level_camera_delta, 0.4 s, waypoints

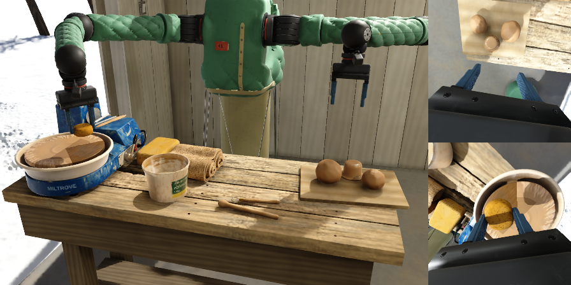R -420 432 1154, 0 100 0, -84 0 -55, 54. L 415 396 1225, -8 98 -19, -93 0 37, 79. Camera 633, -1 39 92, 100 3 0

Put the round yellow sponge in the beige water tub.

R501499501500500500499 L501500500500500500500
